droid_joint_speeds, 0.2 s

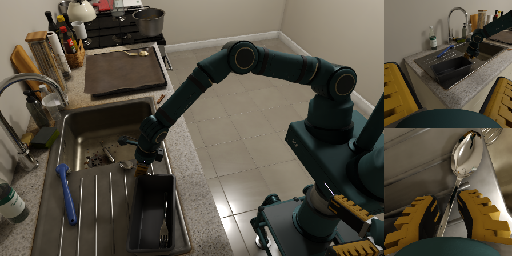R joints 0 64 4 64 134 -40 43, 757 -162 33, 34 -8 -94, -23 -97 0, 26. L joints 40 0 -2 135 86 71 19, 434 298 317, 77 -64 -7, -64 -74 -21, 87. Torso joints 172. Camera 720 466 772, -17 -71 -68, -97 25 -2

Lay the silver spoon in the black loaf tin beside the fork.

[0.00, -0.03, 0.01, 0.02, 0.00, -0.02, 0.00, 0.72, 0.00, 0.00, 0.00, 0.00, 0.00, 0.00, 0.00, 0.00, 0.000]
